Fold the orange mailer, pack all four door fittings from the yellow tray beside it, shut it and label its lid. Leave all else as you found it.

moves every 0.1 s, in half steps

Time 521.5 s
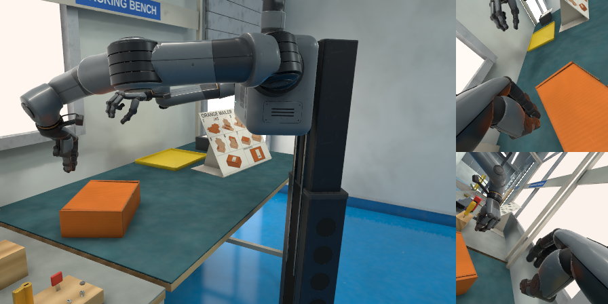C514 R402548573460585465436447444031t517523623i526571625m506571624r487540567e519518627 L389573495500600500510500400000t517460623i524448625m506450624r487459561e458500422

Lr500500501
hold
hold
hold
hold
hold
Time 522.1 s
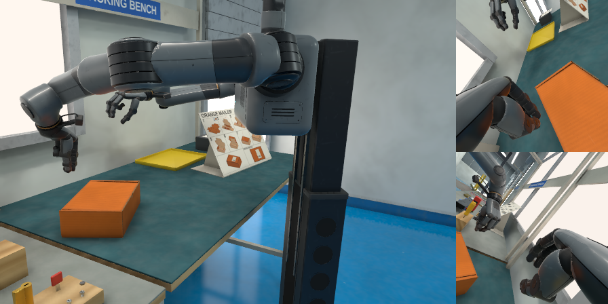C514 R402548573460585465436447444031t517523623i526571625m506571624r487540567e519518627 L389573494500600500510500400000t517460623i524448625m506450624r487459561e458500422

R502498498
hold
R500500500
hold
B499500501
B494500507
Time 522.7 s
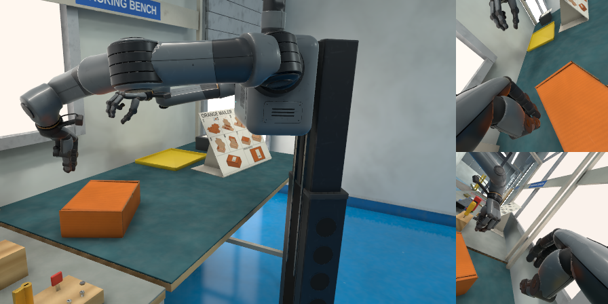C514 R402548573460585465436447444031t517523623i526571625m506571624r487540567e519518627 L389573494500600500510500400000t517460623i524448625m506450624r487459561e458500422

L502498500 B488500515
B481500525
R506496498 L506496496 B474499533
B468499542
R504496498 B462498548
